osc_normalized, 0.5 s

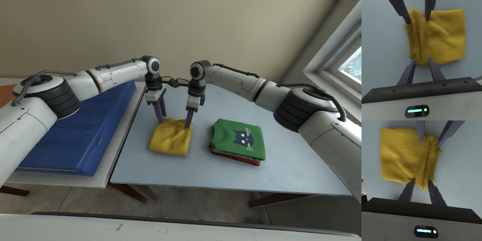R 531 -13 847, -13 13 -98, 98 -13 -14, 45. L 556 120 846, -15 -9 -98, -98 13 14, 45. Base. Head 3 50. Camera 147 4 1315, 64 3 -76, 5 -100 0

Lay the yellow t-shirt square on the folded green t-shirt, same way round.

[0.118, -0.048, -0.056, -0.130, -0.050, 0.013, 0.15, 0.094, 0.031, -0.054, 0.112, -0.050, -0.019, 0.15, 0.000, 0.000, 0.000, 0.000, 0.000]
